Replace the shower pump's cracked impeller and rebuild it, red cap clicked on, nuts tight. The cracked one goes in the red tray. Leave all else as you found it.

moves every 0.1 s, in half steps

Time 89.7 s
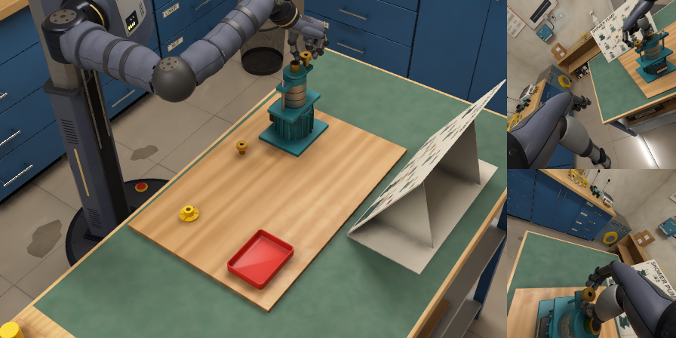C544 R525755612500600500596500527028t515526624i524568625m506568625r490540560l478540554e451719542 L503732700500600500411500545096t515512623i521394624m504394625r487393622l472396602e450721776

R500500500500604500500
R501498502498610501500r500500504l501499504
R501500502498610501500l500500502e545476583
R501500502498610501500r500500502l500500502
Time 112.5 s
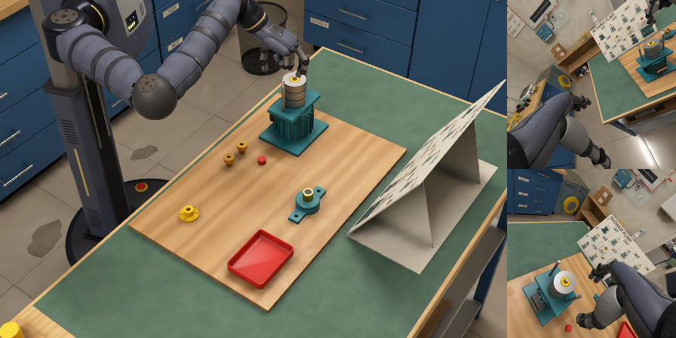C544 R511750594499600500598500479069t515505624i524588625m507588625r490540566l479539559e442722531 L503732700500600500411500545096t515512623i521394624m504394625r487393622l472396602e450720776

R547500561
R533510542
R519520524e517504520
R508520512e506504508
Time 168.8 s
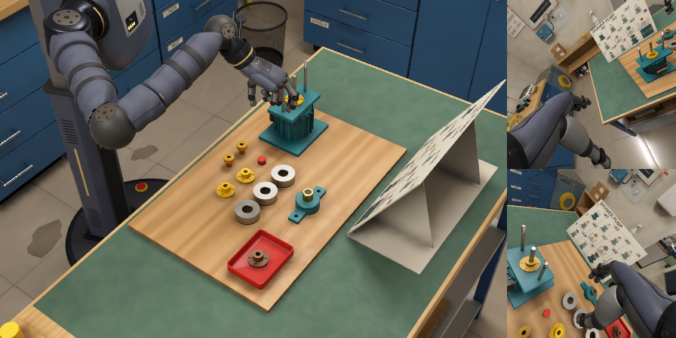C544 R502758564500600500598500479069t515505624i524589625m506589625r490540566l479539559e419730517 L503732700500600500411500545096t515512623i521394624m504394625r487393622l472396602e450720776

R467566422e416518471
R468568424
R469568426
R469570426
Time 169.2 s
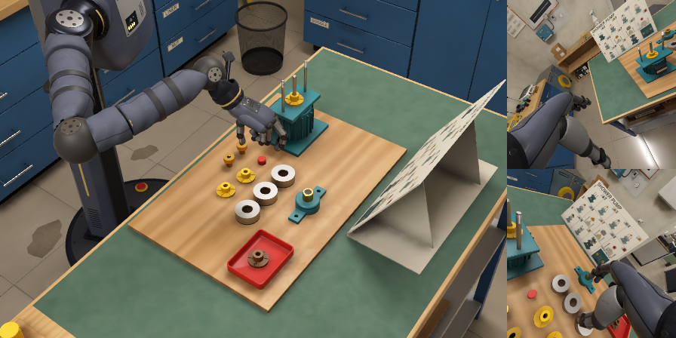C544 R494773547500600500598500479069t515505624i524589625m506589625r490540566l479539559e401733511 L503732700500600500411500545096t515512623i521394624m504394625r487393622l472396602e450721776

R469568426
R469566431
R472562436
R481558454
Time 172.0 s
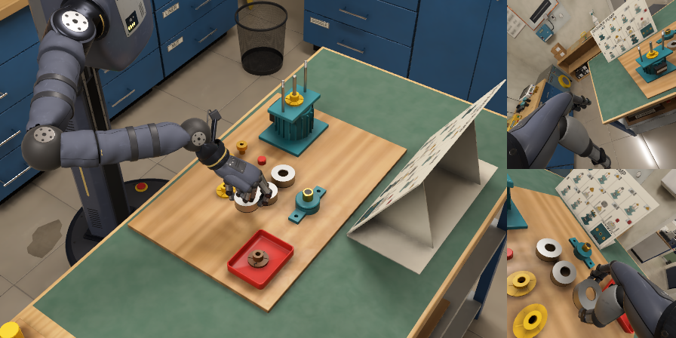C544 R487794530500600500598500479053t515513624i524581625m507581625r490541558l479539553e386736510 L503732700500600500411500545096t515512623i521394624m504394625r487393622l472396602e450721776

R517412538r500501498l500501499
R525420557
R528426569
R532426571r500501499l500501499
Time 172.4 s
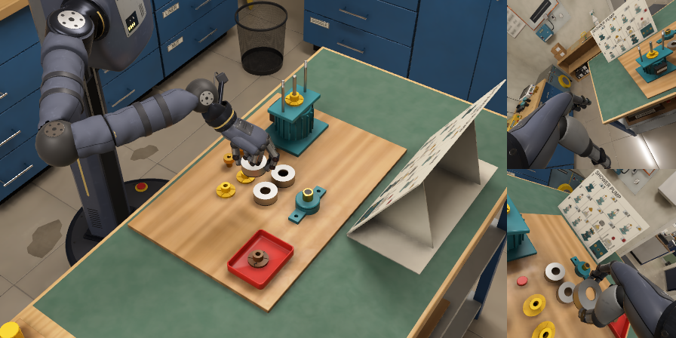C544 R492777542500600500598500479053t515513625i524581625m507581625r490541557l479540552e394733510 L503732700500600500411500545096t515512623i521394624m504394625r487393622l472396602e450721776

R533424573
R531424574
R530426572
R530428572e580478524
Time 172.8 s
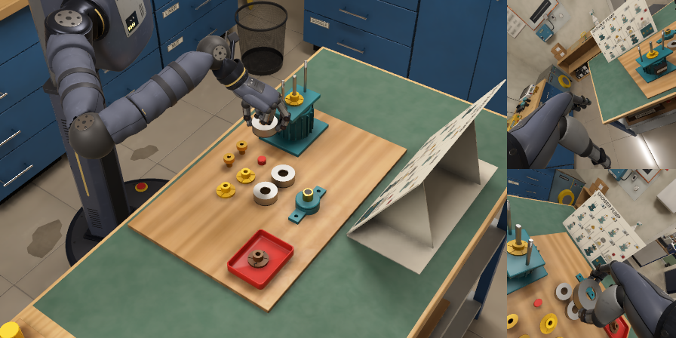C544 R499761558500600500598500479053t515513625i524581625m507581625r490542556l478541551e411732514 L503732700500600500411500545096t515512623i521394624m504394625r487393622l472396602e450721776

R533432578e586470532
R533438582e587472539
R537452589e586474546
R541464594
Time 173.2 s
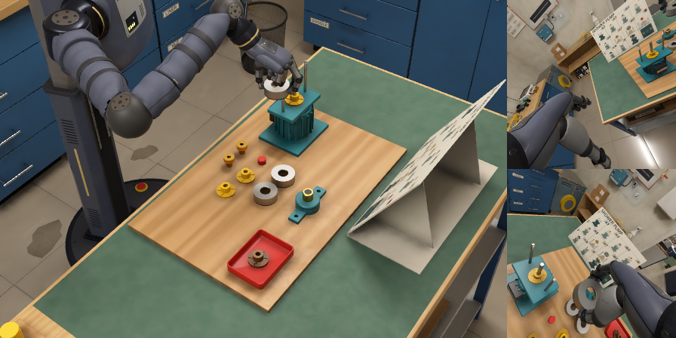C544 R507748577500600500598500479053t515513625i524581625m507581625r490542556l478541551e429726522 L503732700500600500411500545096t515512623i521394624m504394625r487393622l472396602e450721776

R542480595
R539492594
R536496587
R531502574
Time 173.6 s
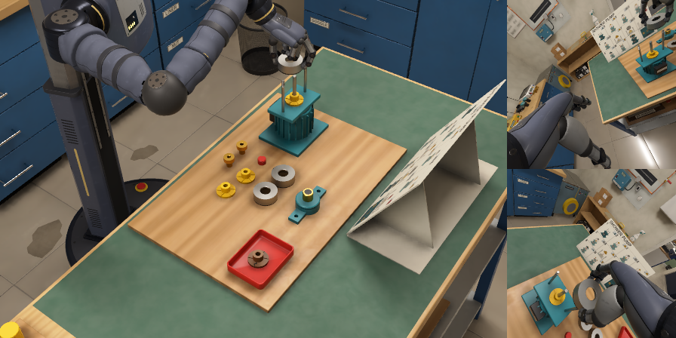C544 R515747597500600500598500479053t515513625i524581625m507581625r490542556l478541551e446723536 L503732700500600500411500545096t515512623i521394624m504394625r487393622l472396602e450720776

R519520551
R510534529e512510514
R504528512
R501514502
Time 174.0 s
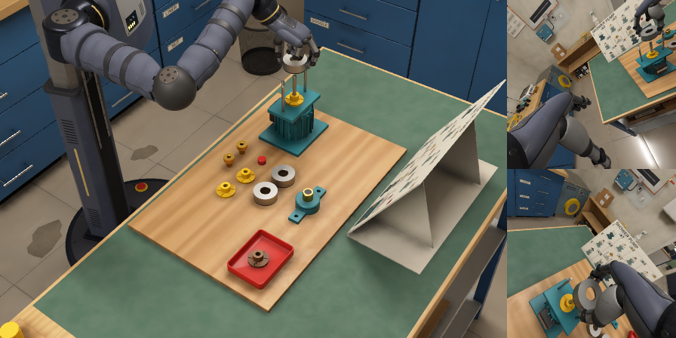C544 R518752602500600500598500479053t515513625i524581625m507581625r490542556l478541551e451724541 L503732700500600500411500545096t515512623i521394624m504394625r487393622l472396602e450720776

R499504498
hold
hold
hold
R499518498
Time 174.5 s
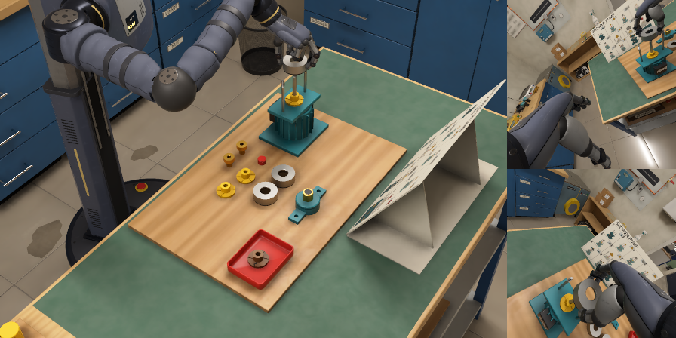C544 R518753602500600500598500479053t515513625i524581625m507581625r490542556l478541551e451725541 L503732700500600500411500545096t515512623i521394624m504394625r487393622l472396602e450720776

R499536498
R499550498
R499554498
R500558500
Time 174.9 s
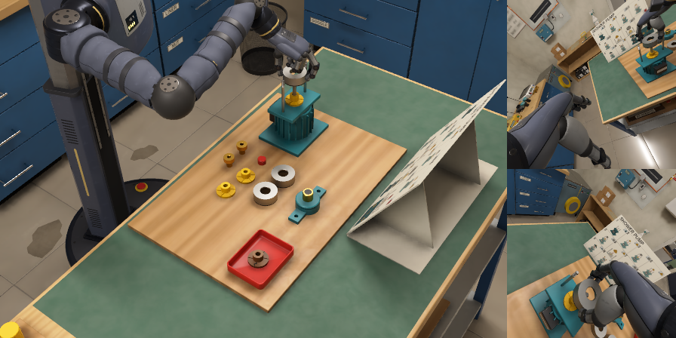C544 R518763602500600500598500479053t515513625i524581625m507581625r490542556l478541551e450730540 L503732700500600500411500545096t515512623i521394624m504394625r487393622l472396602e450720776

R500558500
R498556501
R498548501
R500534500e496512497
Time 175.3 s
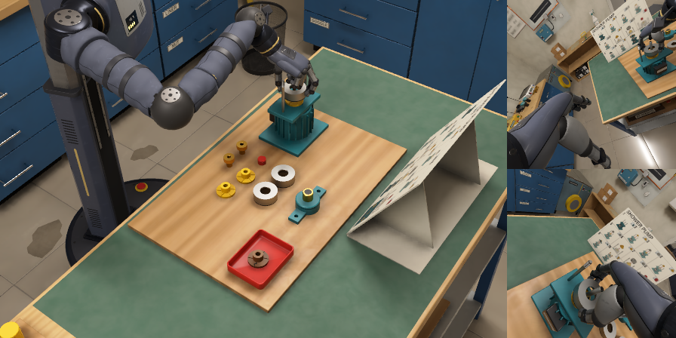C544 R518775602500600500598500479053t515513625i524581625m507581625r490542556l478541551e448737540 L503732700500600500411500545096t515512623i521394624m504394625r487393622l472396602e450720776

R500522500
R500516500t502519497r499501499l500501500
R500514500
R500508500
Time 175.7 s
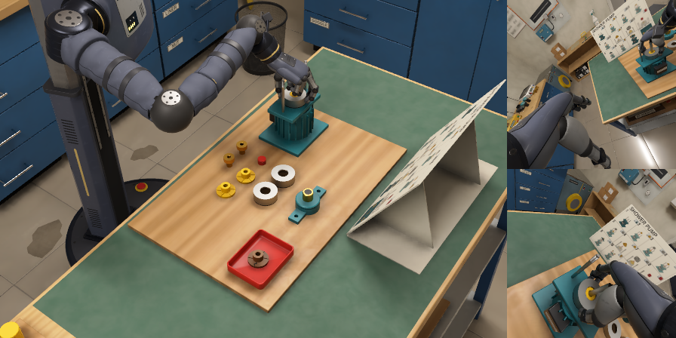C544 R518779602500600500598500479053t515513624i524581625m507581625r490543556l478542551e448739540 L503732700500600500411500545096t515512623i521394624m504394625r487393622l472396602e450721776

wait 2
Rt501509499i499495500m500496499
R499498498t500499500i500499500m500499500
R499492498t500498500i500501500m500501500
R500482500t500498500i500503500m500503500
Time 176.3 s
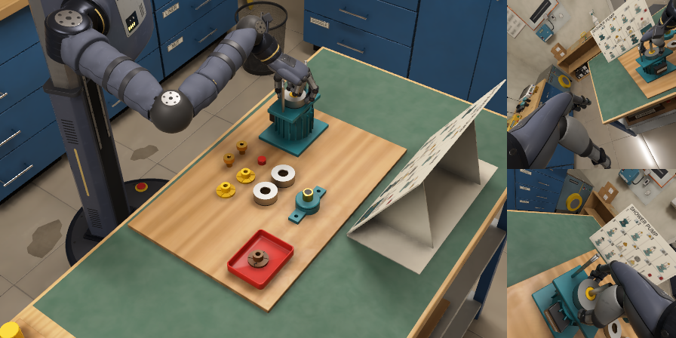C544 R518779602500600500598500479056t515511624i524582625m507582625r490543556l478542551e448739540 L503732700500600500411500545096t515512623i521394624m504394625r487393622l472396602e450721776

R500464500t500497500i500504500m500504500
R500444500t500494500i500506500m500506500r500499502l500499501
R498422501r501497503l501498505
R498408501r500498506l500499503e507450501
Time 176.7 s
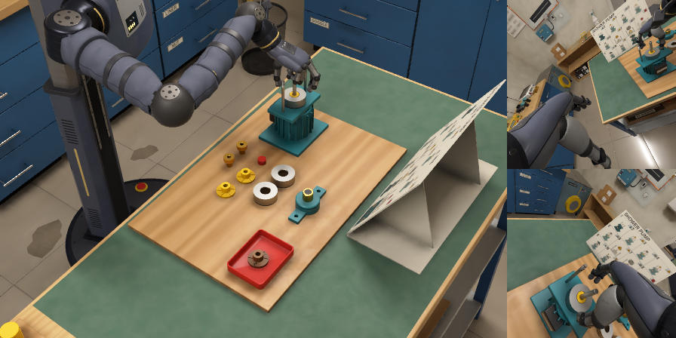C544 R518767602500600500598500479067t515506624i524588625m507588625r490541558l478541553e449733540 L503732700500600500411500545096t515512623i521394624m504394625r487393622l472396602e450721776

R495412496r500499503l501498503e504448498 Le498500501
R488426486t500505500i500496500m500496500r500500507l501499505
R474452466t500512500i500488500m500488500r500500505
R457474448t500512500i500488500m500488500
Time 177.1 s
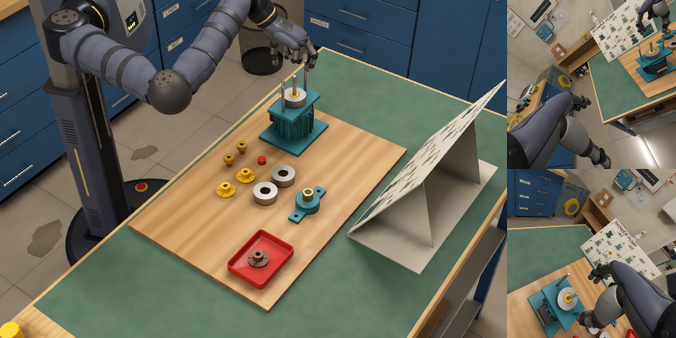C544 R515751599500600500598500479059t515510625i524584625m507584625r490540565l479539559e448725538 L503732701500600500411500545096t515512623i521394624m504394625r487393622l472396602e450721776

R442492431t500511500i500488500m500488500
R433504422t500509500i500495500m500495500
R431516418t500502500i500495500m500495500
R432528420t500503500e402510436
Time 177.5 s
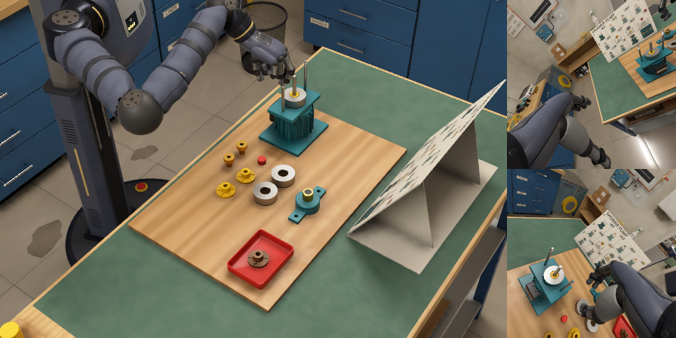C544 R501752582501600500598499479037t515521625i524573625m507573625r490540566l479539559e432727524 L503732700500600500411500545096t515512623i521394624m504394625r487393622l472396602e450721776

R439544425i499498500
R443560433t500508498i499496499m500496499r500500498l500500499
R448572437t500502500i500498500m500499500r500499500l501500500
R452578441i501500500m500501500r500500501l500500501
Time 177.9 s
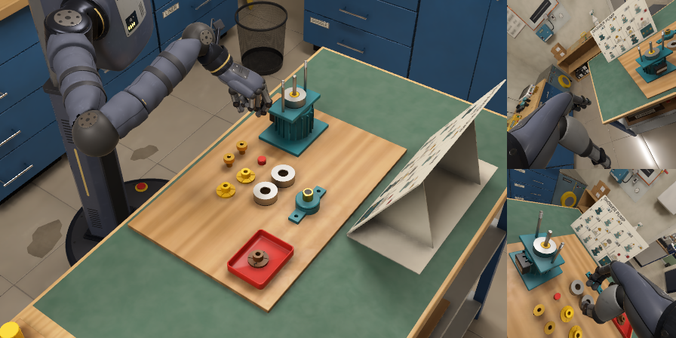C544 R488764567500600500598500479028t516526624i523569625m507569625r490540565l479539559e410731513 L503732700500600500411500545096t515512623i521394624m504394625r487393622l472396602e450721776

R453580443r500500501l500500501
R454578445t500499500i500501500
R455576447
R458574449
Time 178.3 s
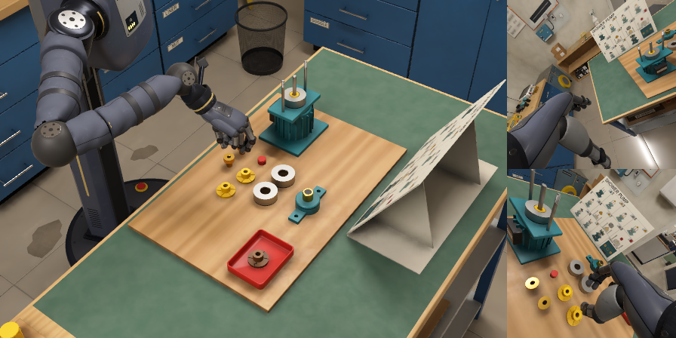C544 R478781555500600500598500479032t515524624i524570625m507571625r490540566l479539560e390734510 L503732700500600500411500545096t515512623i521394624m504394625r487393622l472396602e450721776

R469568462
R482558478
R494538492
R499516498
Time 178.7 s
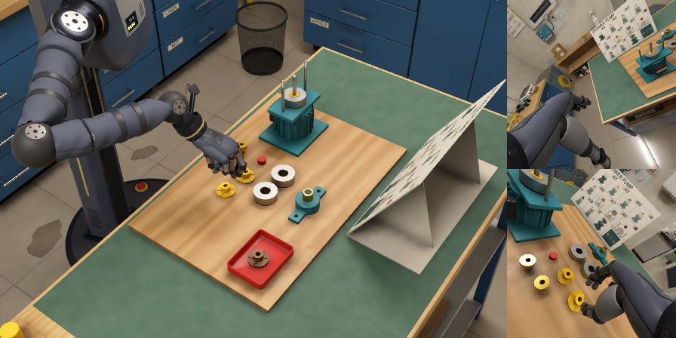C544 R473794549500600500598500479032t515524624i524570625m507571625r490540566l479539560e382734510 L503732700500600500411500545096t515512623i521394624m504394625r487393622l472396602e450721776

R500504500
hold
hold
hold
R500530500
